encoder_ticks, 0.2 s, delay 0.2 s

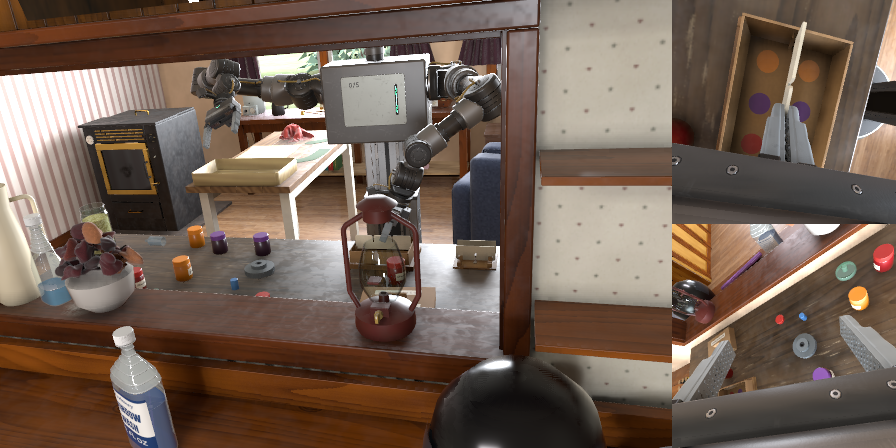R joints 42 98 -15 143 -60 -11 -20, 446 -427 391, 80 14 -58, -12 -91 -39, 110. L joints 94 20 -123 102 -36 3 -105, 491 68 74, -3 -39 -92, -100 7 0, 2. Torso joints 869. Camera 2032 355 753, -89 -25 -37, -23 97 -10
2528,3160,1873,3671,1362,1925,1823,110,3114,2281,648,3206,1642,2086,858,2,869

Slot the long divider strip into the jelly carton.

2529,3161,1871,3671,1364,1925,1823,110,3069,2278,637,3170,1667,2075,822,0,869
